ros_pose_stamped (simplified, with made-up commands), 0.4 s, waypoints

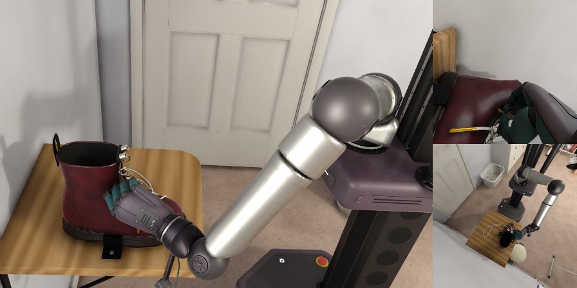R 600 162 139, 32 -93 -19, 85 20 49, 0, tips 18 36 106, 19 52 107, 6 43 68, -10 40 61, -21 40 55. Base. Camera 506 815 748, -10 -80 -59, -99 5 11
pose: {position: {x: 0.6003, y: 0.1616, z: 0.1390}, orientation: {x: 0.593, y: 0.494, z: -0.223, w: 0.595}}
gripper: {position: 0.0000}
thumb: {thumb_x: 0.0176, thumb_y: 0.0362, thumb_z: 0.1057}
index: {index_x: 0.0191, index_y: 0.0521, index_z: 0.1075}
middle: {middle_x: 0.0064, middle_y: 0.0435, middle_z: 0.0684}
ring: {ring_x: -0.0101, ring_y: 0.0403, ring_z: 0.0609}
little: {little_x: -0.0209, little_y: 0.0399, little_z: 0.0547}
base: {forward: 0.0000, left: 0.0000, turn_left: 0.000}

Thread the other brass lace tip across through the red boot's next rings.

pose: {position: {x: 0.6004, y: 0.1622, z: 0.1368}, orientation: {x: 0.549, y: 0.560, z: -0.280, w: 0.553}}
thumb: {thumb_x: 0.0178, thumb_y: 0.0379, thumb_z: 0.1050}
index: {index_x: 0.0194, index_y: 0.0503, index_z: 0.1065}
middle: {middle_x: 0.0063, middle_y: 0.0434, middle_z: 0.0681}
ring: {ring_x: -0.0098, ring_y: 0.0413, ring_z: 0.0602}
little: {little_x: -0.0202, little_y: 0.0400, little_z: 0.0543}
base: {forward: -0.0001, left: 0.0001, turn_left: 0.000}
